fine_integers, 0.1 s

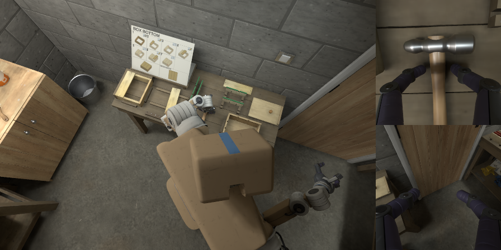R 514 -212 373, 81 12 -57, 14 -99 0, 59, tips 0 -38 146, 0 38 147. L 280 439 21, 14 11 -98, 64 -77 0, 39, tips 0 28 146, 0 -28 146. Base. Camera -96 23 1385, 15 28 -95, 86 -51 -1
51401,-21221,37259,-27222,-1921,-14152,5925,0,-3820,14587,0,3765,14688,27996,43944,2089,-28921,-10483,-2538,3895,0,2779,14581,0,-2776,14639,0,0,0

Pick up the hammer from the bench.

51409,-21193,37267,-27212,-1912,-14152,5880,0,-3801,14584,0,3733,14685,28035,43859,5610,-28920,-10481,-2533,3939,0,2792,14579,0,-2764,14649,8,-17,-2
